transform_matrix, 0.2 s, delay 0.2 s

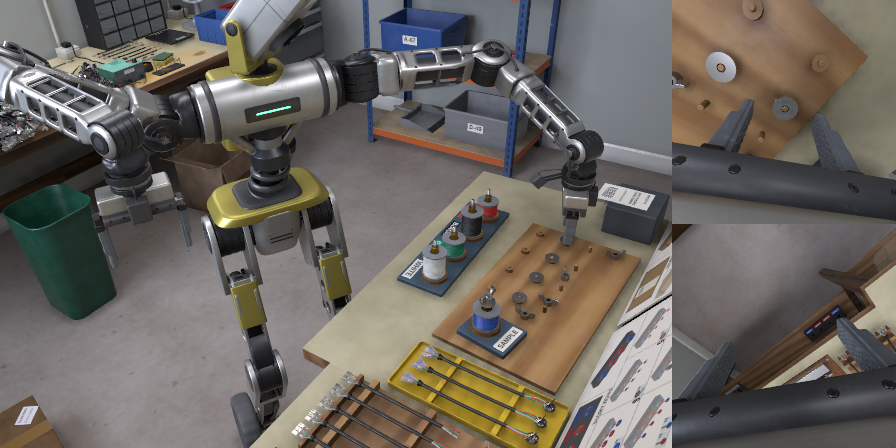R 352 -305 291, 0 0 -100, 0 100 0, 110. L 385 570 50, 0 0 -100, -76 65 0, 64. Base. Camera 1229 -304 868, -77 29 -56, 39 92 -7
right matrix: -1.000 0.000 0.000 0.352 0.000 1.000 0.000 -0.305 0.000 0.000 -1.000 0.291; gripper: 0.110
left matrix: -0.646 -0.763 -0.003 0.385 -0.763 0.646 -0.001 0.570 0.003 0.002 -1.000 0.050; gripper: 0.064
base: 0.000 0.000 0.000

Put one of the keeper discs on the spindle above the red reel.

left matrix: -0.645 -0.764 -0.001 0.384 -0.764 0.645 0.002 0.571 -0.001 0.002 -1.000 0.047
